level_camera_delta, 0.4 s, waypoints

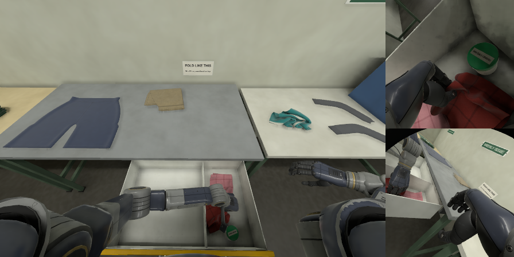R 463 571 197, -36 91 21, -78 -42 46, 60, tips 15 10 124, 21 84 125, 4 85 125, -13 85 122, -28 87 110. L 167 789 112, -20 98 0, -98 -20 1, 0, tips 16 -37 124, 19 -52 126, 4 -50 126, -12 -47 122, -27 -49 110. Base. Head 0 50. Camera 1493, 0 77 64, 100 0 0

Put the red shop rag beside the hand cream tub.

R500500500500500500501t500501500i500500500m500500500r500500500l500499500 L529509500501499504500t502475489i501516493m501508496r500500500l500500500 B500500500
